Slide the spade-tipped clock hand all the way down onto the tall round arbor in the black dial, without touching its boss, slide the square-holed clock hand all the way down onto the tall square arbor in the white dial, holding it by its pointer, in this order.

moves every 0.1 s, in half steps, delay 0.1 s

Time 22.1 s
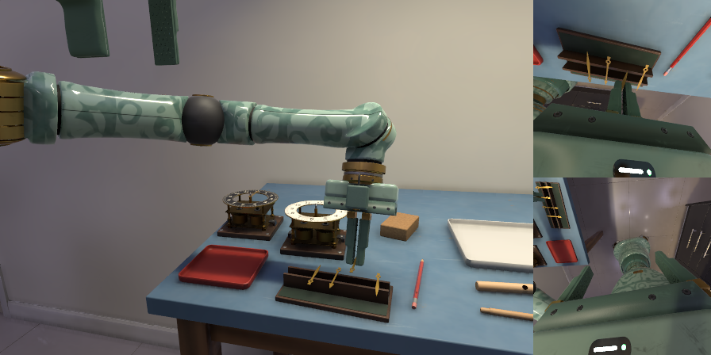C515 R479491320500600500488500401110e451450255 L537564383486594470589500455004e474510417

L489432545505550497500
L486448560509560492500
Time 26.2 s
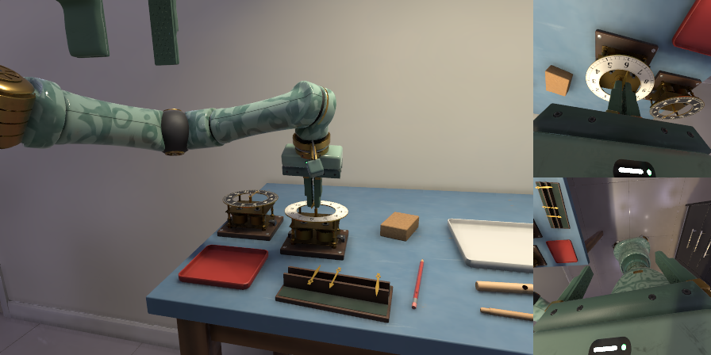C515 R479491320500600500489500401110e451450255 L527559430509594532404500528004e455520437

L500502500
hold
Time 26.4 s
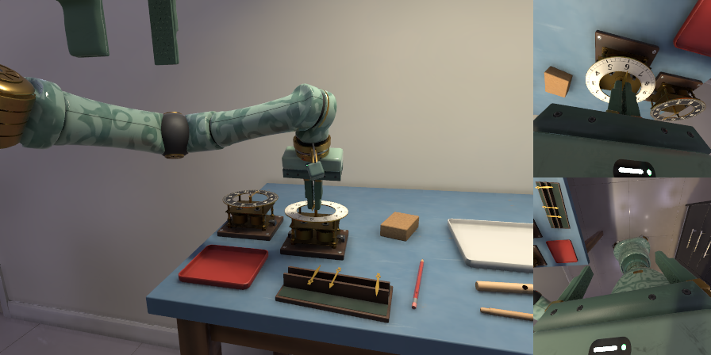C515 R479491320500600500488500401110e451450255 L527559430509594532404500528004e455521437

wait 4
L500500500
L500502500
L498506498
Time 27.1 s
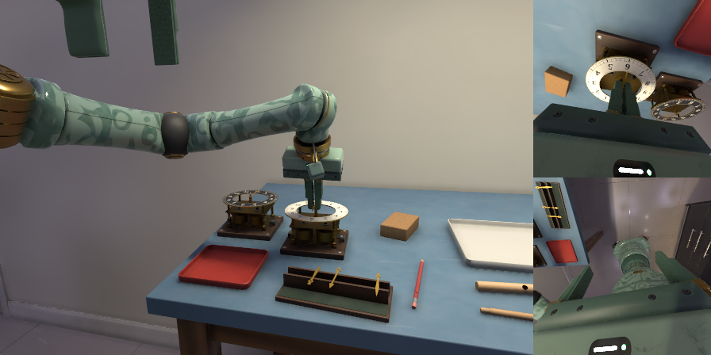C515 R479491320500600500488500401110e451450255 L527560430509594532404500528004e455521437

L498506498
L498506500
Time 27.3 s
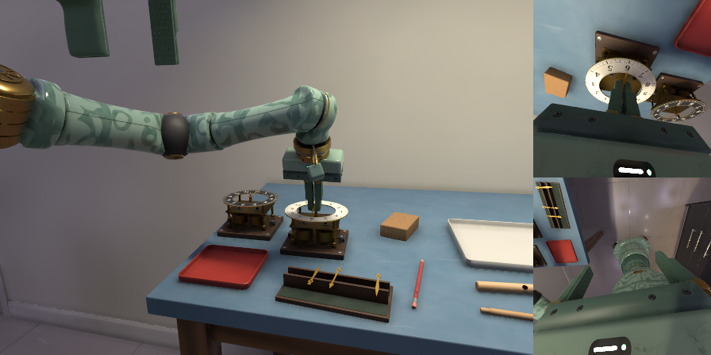C515 R479491320500600500488500401110e451450255 L527560430509594532404500528004e455521437

L500506500
L500506500
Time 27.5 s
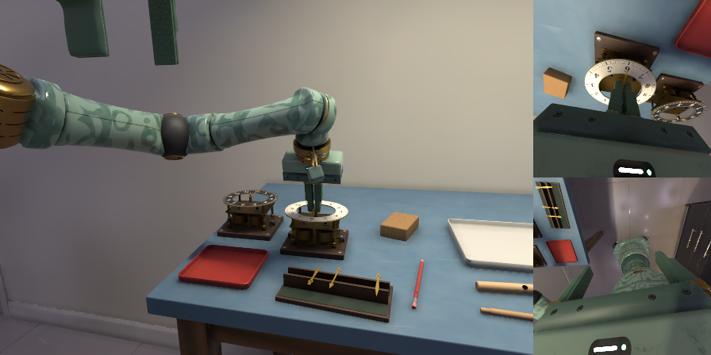C515 R479491320500600500488500401110e451450255 L527561430509594532404500528004e455521437

L500506500
L500506500
